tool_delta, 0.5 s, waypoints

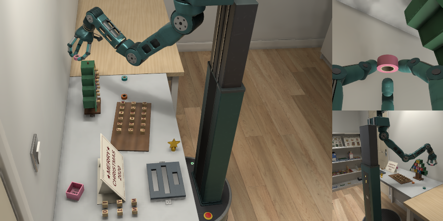R -408 1006 1592, -44 84 -33, 17 -28 -94, 29, tips 0 -25 152, 22 13 152, -15 9 149. Base. Camera 1228, 3 64 76, 100 -4 0

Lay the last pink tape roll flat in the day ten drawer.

R469636478481513467485t500505498i493496498m500500500 B500500500
